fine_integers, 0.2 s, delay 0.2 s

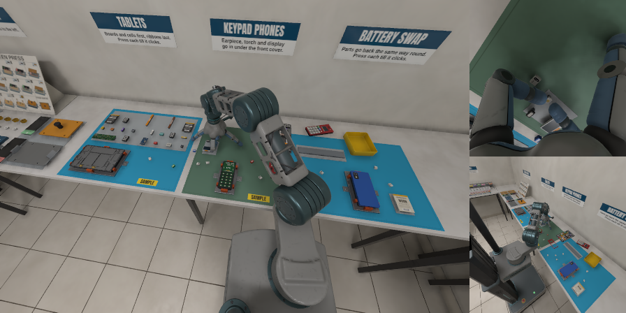R 592 325 -2, 0 0 -100, -100 3 0, 12, tips 0 -15 128, 124 0 138, 0 16 127, -124 0 138. Base. Camera 13 171 693, 59 6 -81, 11 -99 0
59228,32517,-218,-21831,22506,2,1170,0,-1513,12759,12399,0,13802,0,1556,12708,-12400,0,13802,0,0,0

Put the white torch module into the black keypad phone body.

59230,32532,-219,-21830,22510,-1,0,0,-607,12766,12388,0,13816,0,696,12763,-12388,0,13817,2,0,-5
